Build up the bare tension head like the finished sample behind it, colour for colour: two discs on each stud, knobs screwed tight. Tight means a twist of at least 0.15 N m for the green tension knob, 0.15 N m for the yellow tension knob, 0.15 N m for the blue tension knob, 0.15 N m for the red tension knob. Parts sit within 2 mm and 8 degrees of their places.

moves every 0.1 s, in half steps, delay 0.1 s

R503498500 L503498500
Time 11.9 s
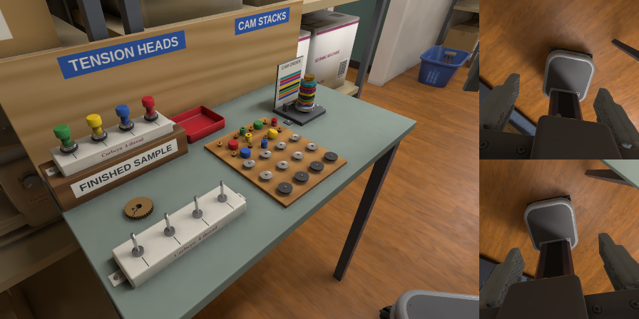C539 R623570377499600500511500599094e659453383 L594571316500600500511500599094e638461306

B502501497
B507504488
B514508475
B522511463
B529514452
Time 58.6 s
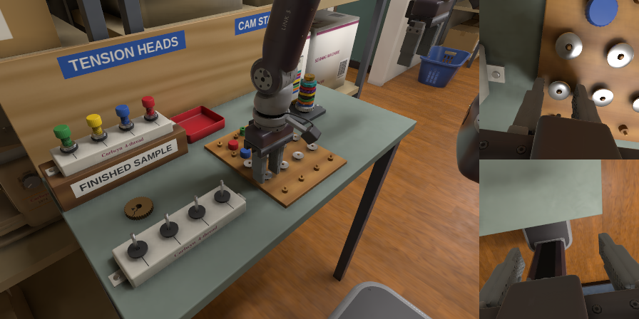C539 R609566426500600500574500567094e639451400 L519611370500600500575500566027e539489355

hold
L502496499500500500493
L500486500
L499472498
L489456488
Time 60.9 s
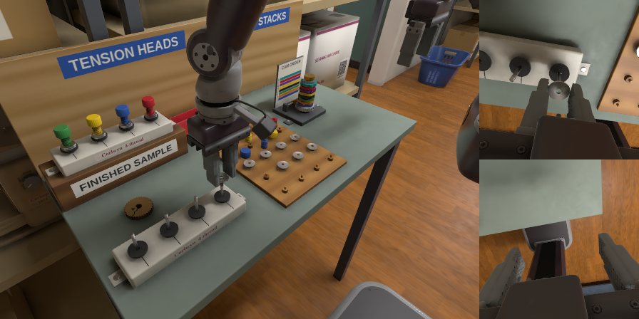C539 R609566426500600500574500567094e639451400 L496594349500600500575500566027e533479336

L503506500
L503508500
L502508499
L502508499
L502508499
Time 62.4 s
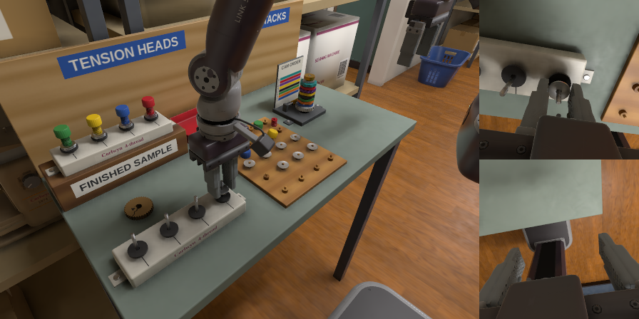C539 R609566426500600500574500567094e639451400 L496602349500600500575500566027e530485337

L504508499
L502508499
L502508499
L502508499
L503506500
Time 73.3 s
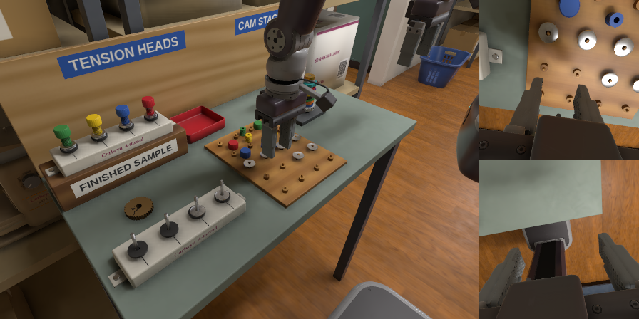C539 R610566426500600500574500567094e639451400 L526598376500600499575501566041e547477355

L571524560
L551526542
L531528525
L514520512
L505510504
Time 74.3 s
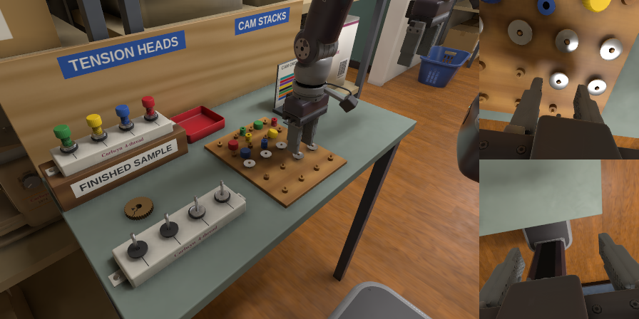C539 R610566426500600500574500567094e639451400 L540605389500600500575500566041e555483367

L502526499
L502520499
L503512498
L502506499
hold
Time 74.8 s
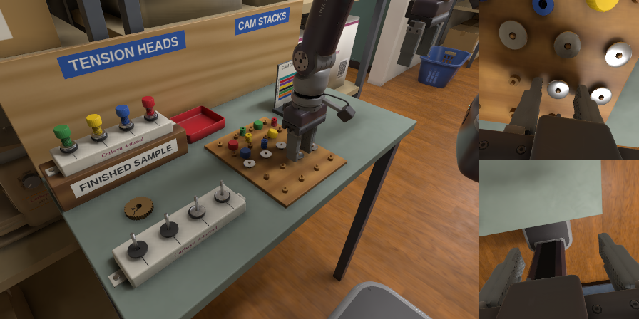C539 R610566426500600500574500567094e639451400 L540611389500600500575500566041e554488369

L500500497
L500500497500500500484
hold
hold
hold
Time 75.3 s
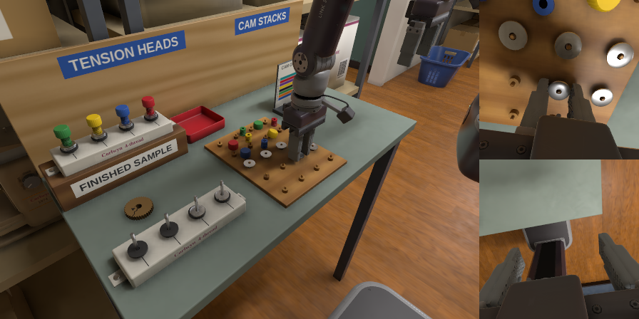C539 R610566426500600500574500567094e639451400 L540611388500600500575500566027e553488369

L502496499500500500493
L500482500
L496468495
L479458478
L459458458
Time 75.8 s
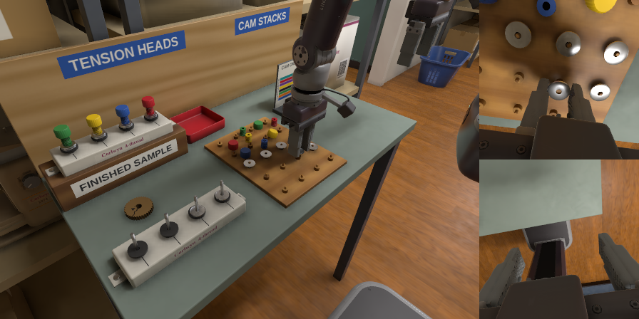C539 R610566426500600500574500567094e639451400 L540607388500600500575500566027e554486368

L437460442
L424466429
L417470424
L416470423
L416470423
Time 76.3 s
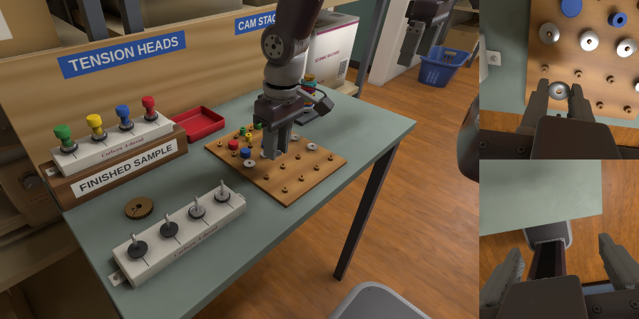C539 R609566426500600500574500567094e639451400 L522598372501600500575499566027e546478355

L418472421
L416478423
L415484421
L415490421
L415496421
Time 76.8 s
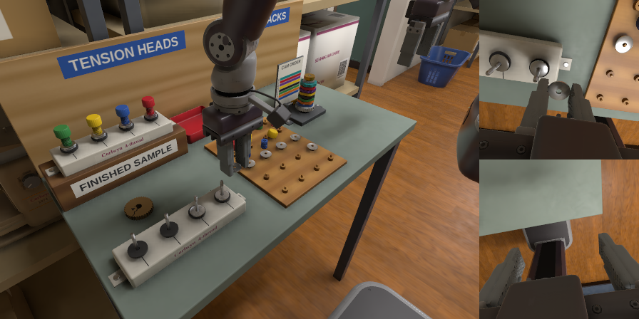C539 R609566426500600500574500567094e639451400 L500592352501600500575499566027e536477339

L413498422
L416500423
L426500430
L440502442500500503500
L459506461
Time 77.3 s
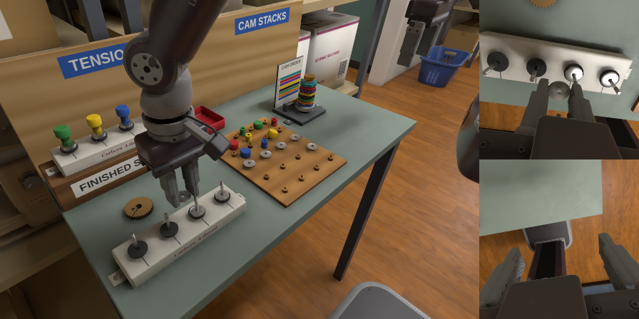C539 R609566425500600500574500567094e639451400 L479592333501600500575499566027e526484327

L474508474
L489506488
L498502497
hold
hold
hold
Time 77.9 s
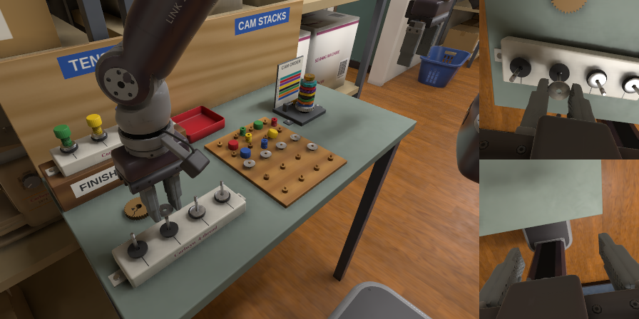C539 R609566426500600500574500567094e639451400 L474594328500600500575500566027e523488323

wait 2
L502500499
L503502498
L504504499
L503506500
L503508500
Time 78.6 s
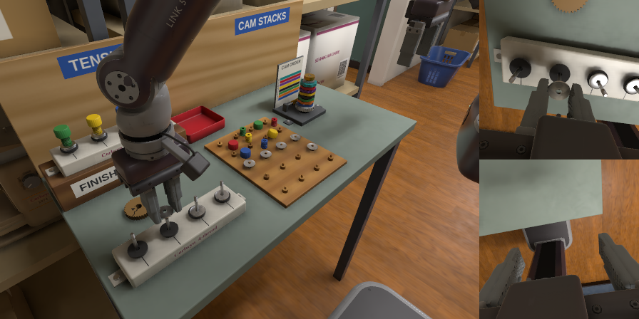C539 R609566425500600500574500567094e639451400 L474595328500600500575500566027e523488323

L503510500
L504510499
L504510499
L503508500
L503508500
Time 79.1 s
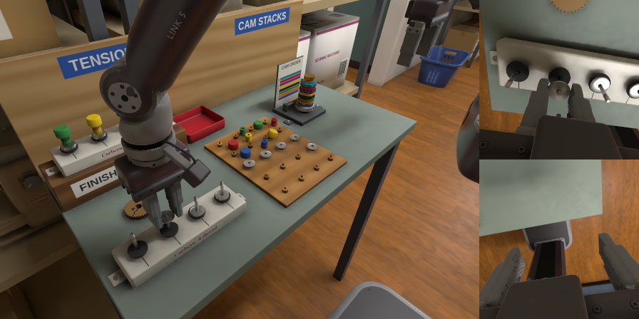C539 R609566426500600500574500567094e639451400 L474598328500600500575500566027e522490323

L503508500
L503508500
L503508500
L502508499
L503508498
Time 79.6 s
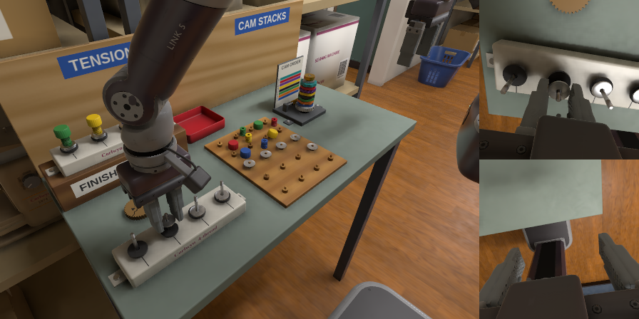C539 R609566426500600500574500567094e639451400 L474601328500600500575500566027e521492323

L504508499
L503508500
L503508500
L503508500
L503508500
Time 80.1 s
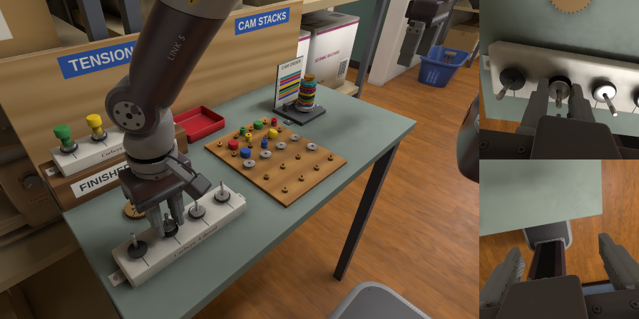C539 R609566426500600500574500567094e639451400 L474604328500600500575500566027e520494323

L503508500
L502504499
hold
L503498500
L503498500
hold
L503498500500500500511
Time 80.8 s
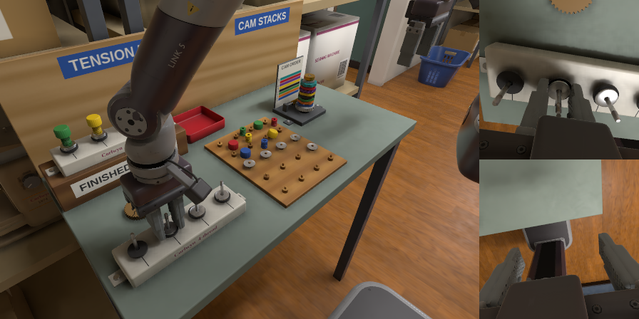C539 R609566425500600500574500567094e639451400 L474606328500600500575500566027e520496324

hold
hold
hold
L502486499
L502464499
L508444504500500500503
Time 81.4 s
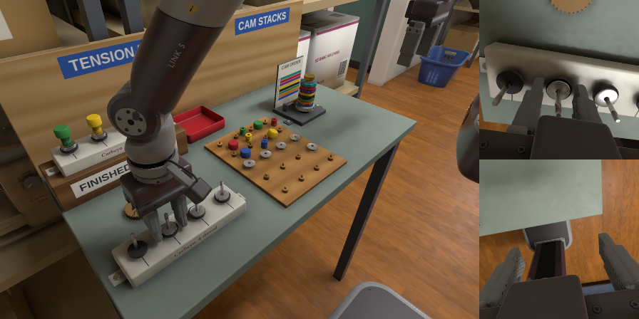C539 R609566426500600500574500567094e639451400 L474605328500600500575500566038e520496324

L519432513
L539442533
L562468554
L578490569
L583498573
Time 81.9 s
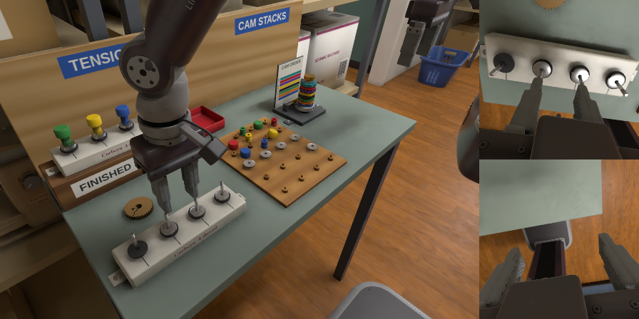C539 R609566425500600500574500567094e639451400 L481592335500600500575500566041e527483327

L586498573
L586498573
L586500573
L586504573
L584508575
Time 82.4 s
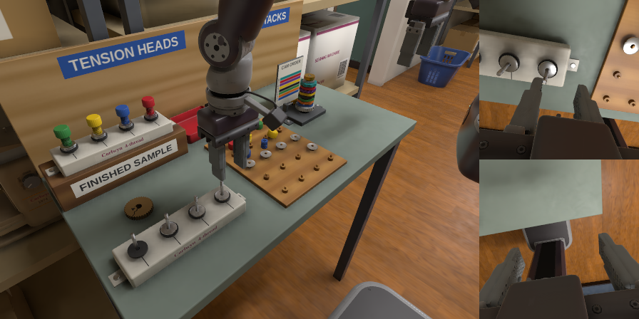C539 R609566426500600500574500567094e639451400 L502592354500600499575501566041e537477339

L583512573
L583514573
L585514572
L585514572
L583514573
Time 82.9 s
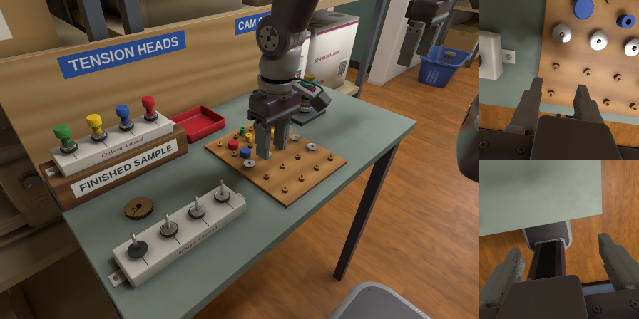C539 R609566426500600500574500567094e639451400 L523596373500600499575501566041e547476353

L583516573
L583516573
L577518568
L566520556
L547522540
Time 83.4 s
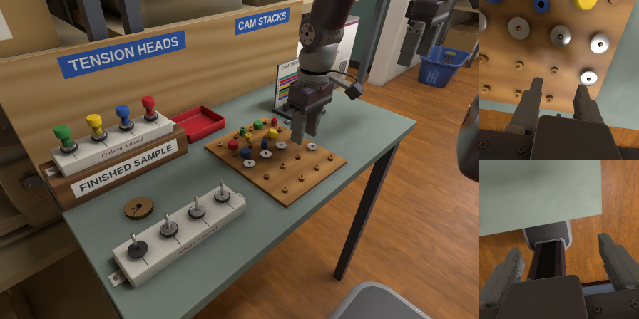C539 R610566426500600500574500567094e639451400 L544600391500600499575501566041e559479367

L529524523
L515520511
hold
hold
hold
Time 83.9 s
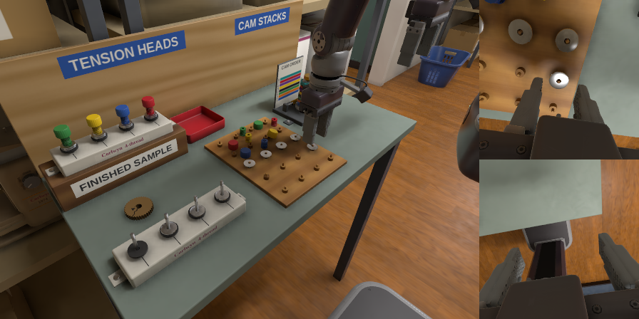C539 R610566426500600500574500567094e639451400 L551605398500600500575500566041e563484372

L500512500
L500524500
L500528500
L500520500
L500514497
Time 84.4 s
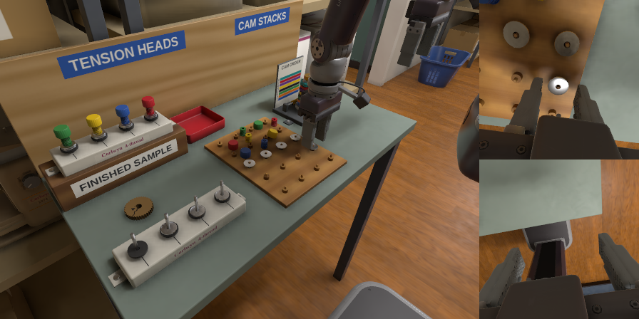C539 R610566426500600500574500567094e639451400 L550609398501600500575500566041e562487374

L500508497
hold
hold
L502498499500500500484
hold
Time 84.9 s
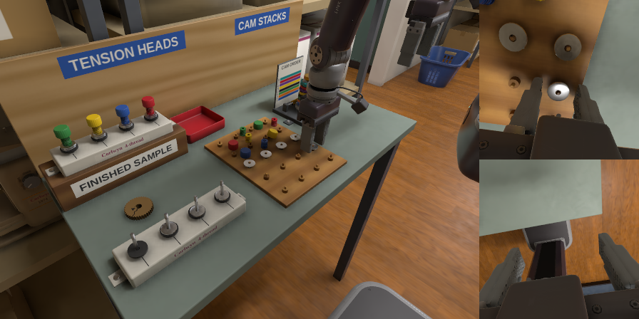C539 R610566426500600500574500567094e639451400 L550611398500600500575500566041e562489375

hold
hold
L500496497500500500493
L500484497
L496470495
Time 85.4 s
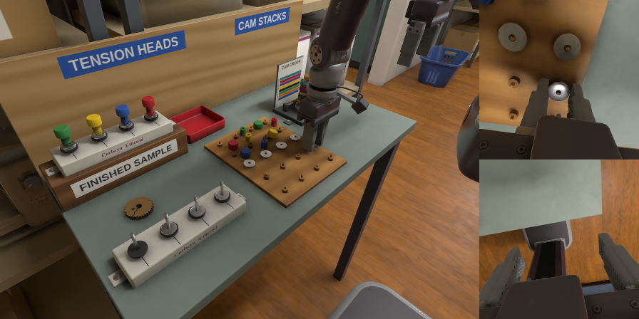C539 R610566426500600500574500567094e639451400 L550611398501600500575500566027e562489375

L480462480
L462460461
L441466444
L426472433
L420476427
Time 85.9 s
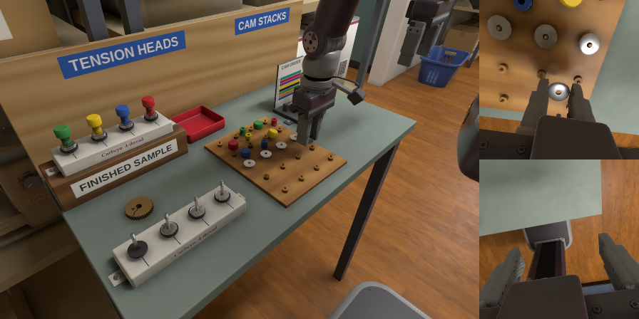C539 R610566426500600500574500567094e639451400 L543603391501600500575499566027e558482367

L420476425
L421476426
L423478425
L421478426
L421478426
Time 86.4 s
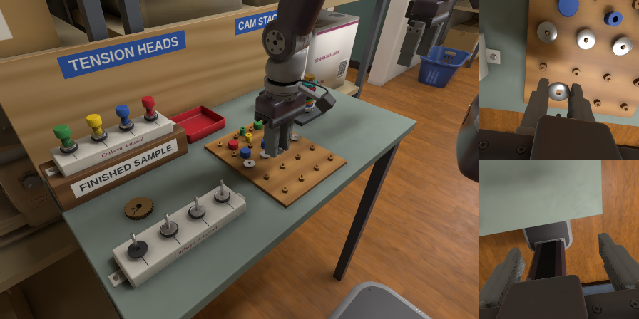C539 R610566426500600500574500567094e639451400 L522597372501600500575499566027e546477353

L420480427
L418484426
L418490426
L420494425
L420496425
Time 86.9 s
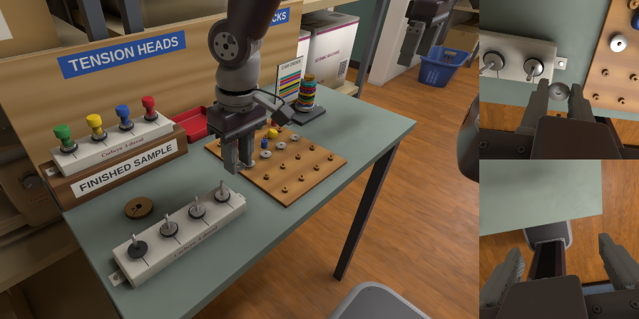C539 R609566426500600500574500567094e639451400 L501593354501600500575499566027e536477339

L418498426
L418500426
L418500426
L417498424
L421498426
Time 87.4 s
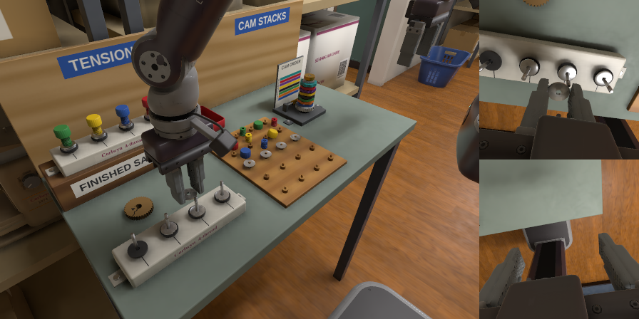C539 R609566426500600500574500567094e639451400 L480592334501600500575499566027e526484327

L430498435
L445500449
L462506466
L480510480
L493508490
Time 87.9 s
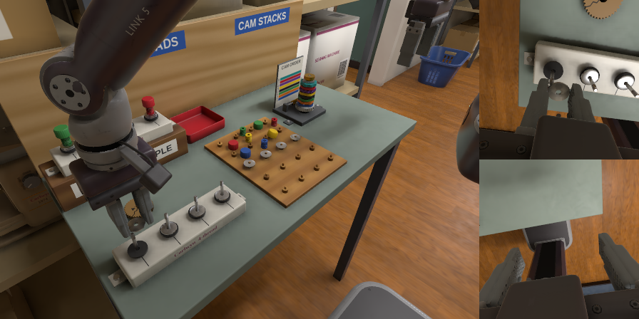C539 R609566425500600500574500567094e639451400 L464593319501600500575499566027e519494318

hold
hold
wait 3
L504496502
hold
hold
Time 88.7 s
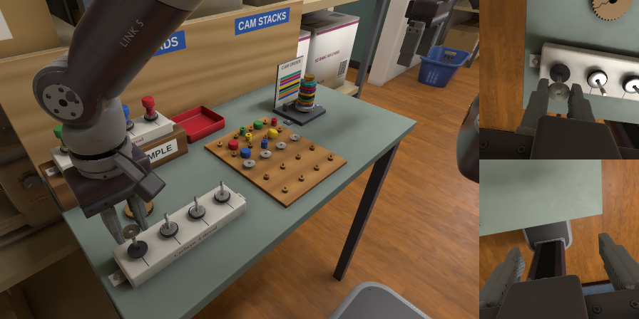C539 R609566425500600500574500567094e639451400 L463594318500600499575500566027e518495317

hold
hold
L501500502
hold
L501500502
L503502500
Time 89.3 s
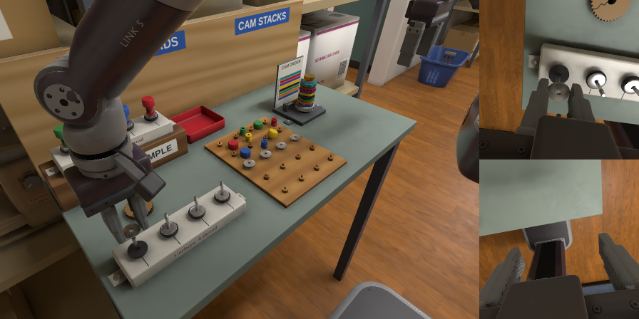C539 R609566425500600500574500567094e639451400 L463594319501600499575500566027e518496318

L503506500
L503508498
L502508499
L503510500
L503510500
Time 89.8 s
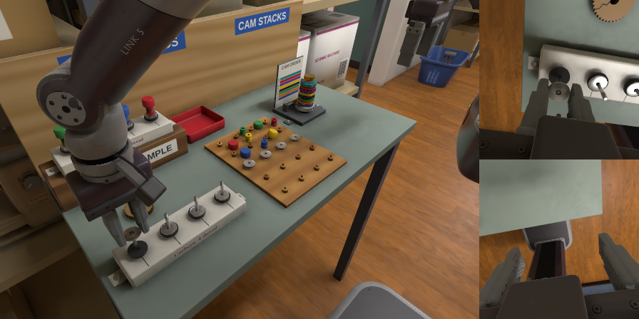C539 R609566425500600500574500567094e639451400 L463597319500600499575500566027e518497318

L504508499
L503508500501500502500
L503508500
L502508499
L503508500
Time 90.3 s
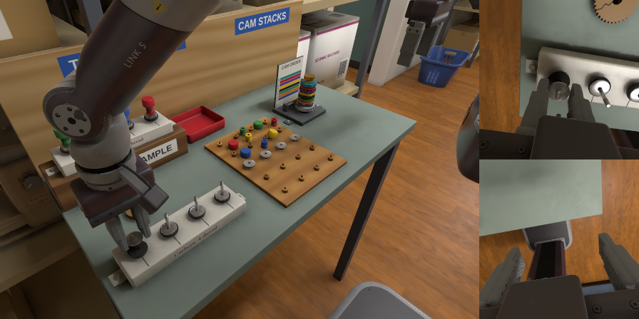C539 R609566426500600500574500567094e639451400 L463600319500600500575500566027e517499317

L503508500
L503510500
L503510500
L503508500
L503508500
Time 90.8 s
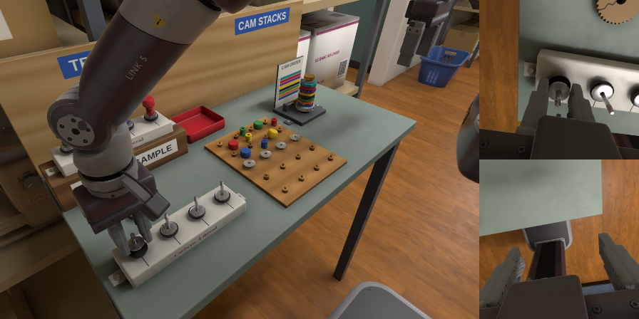C539 R609566426500600500574500567094e639451400 L463603319500600500575500566027e517502317

L502508499
L504510499
L504506499
hold
hold
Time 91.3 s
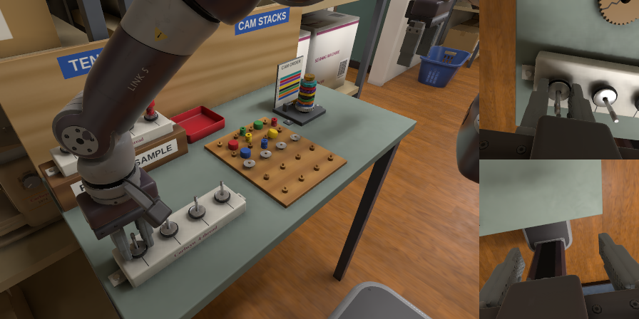C539 R609566426500600500574500567094e639451400 L463605319500600500575500566027e516503317

L503498500500500500511
hold
hold
hold
L502486499
L502464499
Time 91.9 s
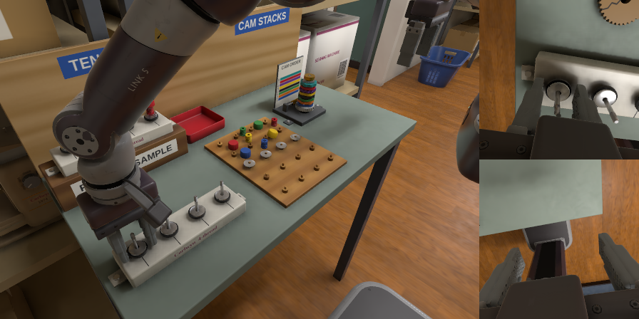C539 R609566426500600500574500567094e639451400 L463606319500600500575500566038e516504317

L506444505500500500503
L515432517
L533442538
L552468564
L566490580
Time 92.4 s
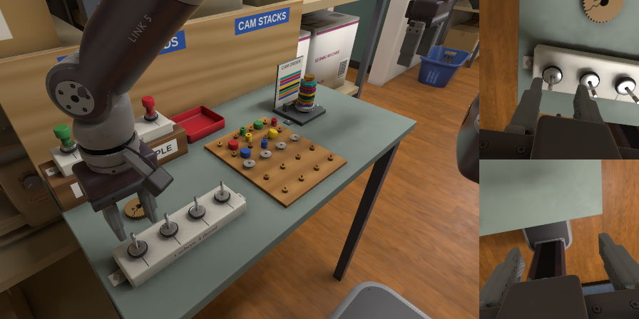C539 R609566425500600500574500567094e639451400 L465593322500600500575500566041e520493320

L570496585
L571498587
L571498587
L570500585
L570500585
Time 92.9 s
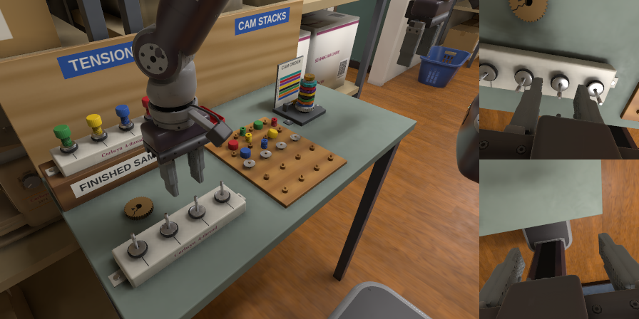C539 R609566426500600500574500567094e639451400 L482592344500600500575501566041e528484332

L568504586
L568510586
Re502500499 L568520586e521502559
L566528583
L560534575
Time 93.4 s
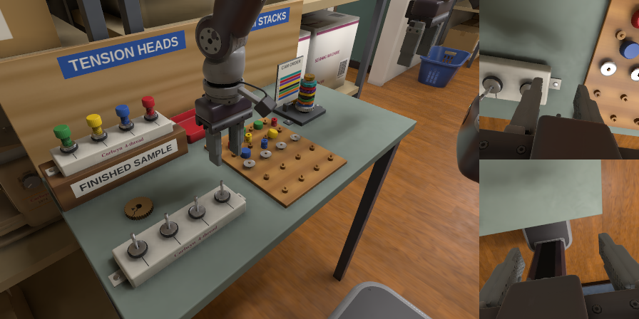C539 R609566426500600500574500567094e639451400 L499594366500600499575500566041e536481347

L551536559
L536534543
L522530526
L511522512
hold
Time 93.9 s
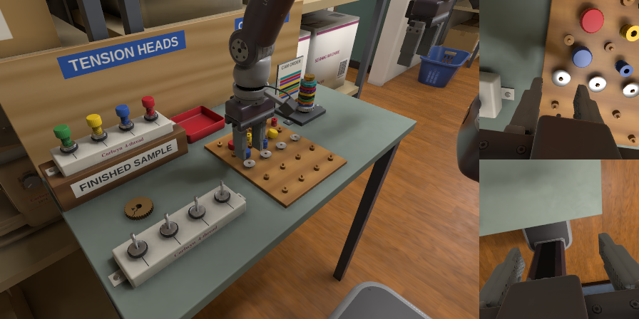C539 R610566426500600500574500567094e639451399 L510603380500600500575500566041e539487357

hold
hold
hold
L502512499
L500524497
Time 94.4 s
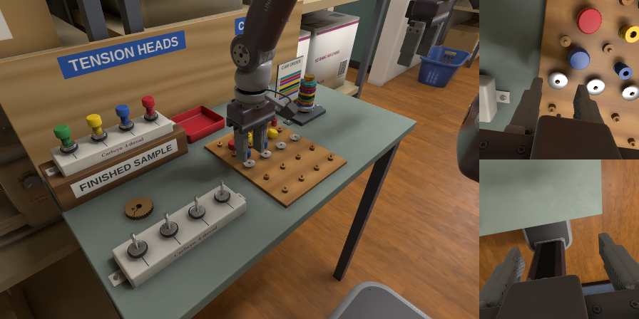C539 R610566426500600500574500567094e639451399 L510605381500600500575500566041e539488358

L500526497
L500520497
L502512499
L502508499
hold
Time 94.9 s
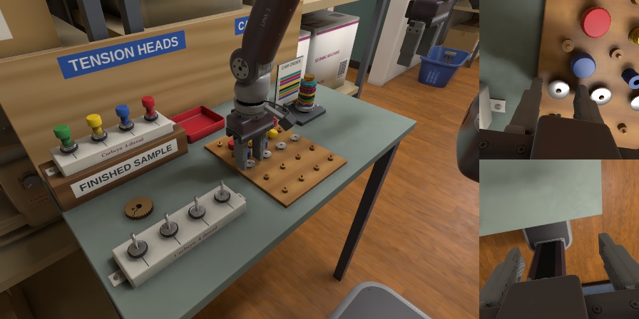C539 R609566426500600500574500567094e639451399 L510611380500600500575500566041e537492359

hold
L502498499500500500484
hold
hold
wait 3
L502496499500500500493
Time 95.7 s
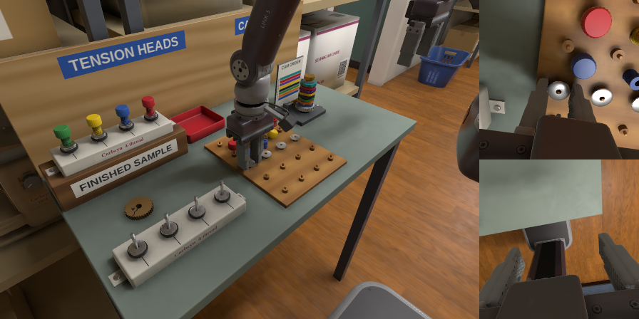C539 R609566426500600500574500567094e639451399 L510611380501600500575500566027e537493359

L502484499
L499470496
L493456480
L486446461
L475442439
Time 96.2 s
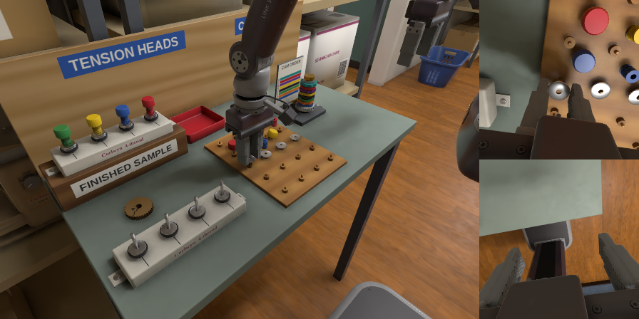C539 R609566426500600500574500567094e639451399 L510606379500600500575500566027e538489357

L467446425
L463454416
L462464411
L465478419
L472492431
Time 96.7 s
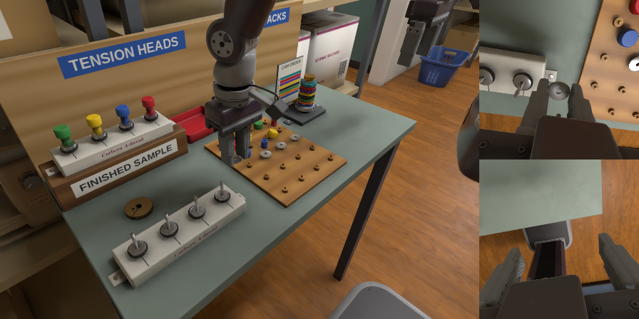C539 R609566426500600500574500567094e639451400 L501593360500600501575499566027e536478343

L482504451498500501500
L490510470
L497508485
hold
hold
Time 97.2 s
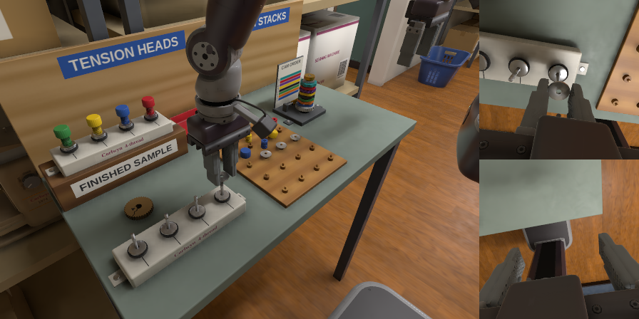C539 R609566426500600500574500567094e639451400 L496594349500600500575500566027e533479336

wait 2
L502500499
L502502499
L502506499
L502508499
L502510499
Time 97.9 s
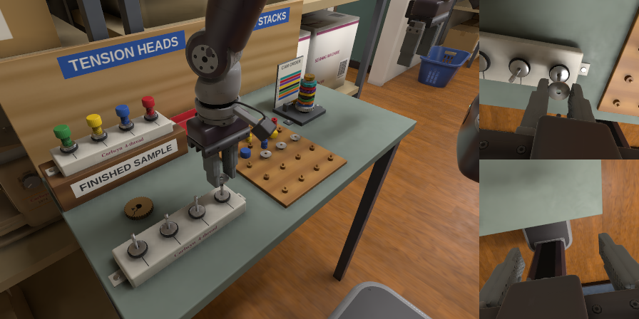C539 R609566426500600500574500567094e639451399 L496595349500600500575500566027e532480336

L503508500
L503508500
L503508500
L502510499
L502510499
